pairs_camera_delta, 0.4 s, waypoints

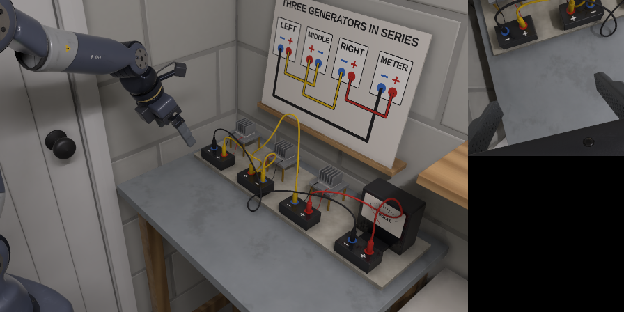R -138 -59 1104, 35 60 72, 64 41 -65, 110. Camera 760, 0 -83 -56

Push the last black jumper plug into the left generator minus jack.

position x=-1 y=-2 z=-6 rotation rx=-0.2 ry=-1.3 rz=+1.1
